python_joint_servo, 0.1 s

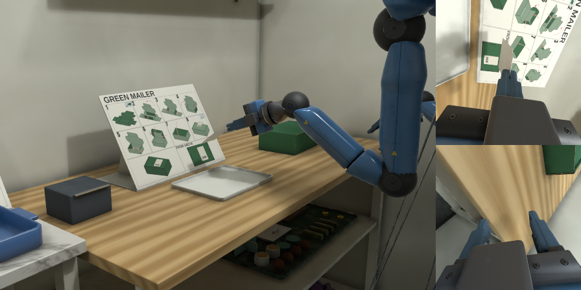R joints 7 -26 143 5 -72 -97, 411 -238 881, 71 -1 -70, 70 0 71, 66. L joints 22 -10 137 5 -59 86, 508 372 987, 88 28 -37, 36 11 93, 0. Torso joints 607. Base. Camera -536 1201 1255, 78 -58 -24, -60 -80 0
right.servo_j([0.122, -0.458, 2.492, 0.086, -1.249, -1.686])
right.gripper.move(0.066)
left.servo_j([0.384, -0.172, 2.395, 0.079, -1.038, 1.497])
left.gripper.move(0.000)
torso.move(0.607)
base.move(0.000, 0.000, 0.000)

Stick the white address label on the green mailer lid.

right.servo_j([0.123, -0.457, 2.492, 0.087, -1.249, -1.687])
left.servo_j([0.140, -0.163, 2.381, -0.176, -1.033, 1.718])
